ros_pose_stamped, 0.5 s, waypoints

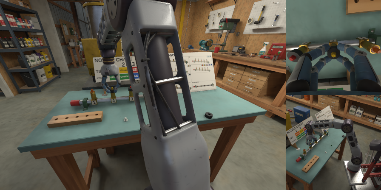R 845 -184 97, 0 1 -100, 63 77 0, 18, tips 18 -16 147, 18 18 146, -18 15 147, -18 -13 147. Base. Head -47 27. Camera 312 123 366, 61 -65 -46, -73 -68 0
pose: {position: {x: 0.8446, y: -0.1841, z: 0.0970}, orientation: {x: -0.336, y: -0.942, z: -0.003, w: 0.001}}
gripper: {position: 0.0178}
thumb: {thumb_x: 0.0182, thumb_y: -0.0163, thumb_z: 0.1466}
index: {index_x: 0.0184, index_y: 0.0175, index_z: 0.1464}
middle: {middle_x: -0.0184, middle_y: 0.0154, middle_z: 0.1471}
ring: {ring_x: -0.0184, ring_y: -0.0126, ring_z: 0.1471}
base: {forward: 0.0000, left: 0.0000, turn_left: 0.000}
head: {pan: -0.818, tilt: 0.480}

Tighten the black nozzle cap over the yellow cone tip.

pose: {position: {x: 0.8441, y: -0.1843, z: 0.0975}, orientation: {x: -0.643, y: -0.766, z: -0.003, w: 0.001}}
gripper: {position: 0.0000}
thumb: {thumb_x: 0.0182, thumb_y: 0.0021, thumb_z: 0.1394}
index: {index_x: 0.0184, index_y: -0.0060, index_z: 0.1362}
middle: {middle_x: -0.0184, middle_y: -0.0078, middle_z: 0.1366}
ring: {ring_x: -0.0184, ring_y: 0.0102, ring_z: 0.1350}
base: {forward: -0.0001, left: -0.0001, turn_left: 0.000}
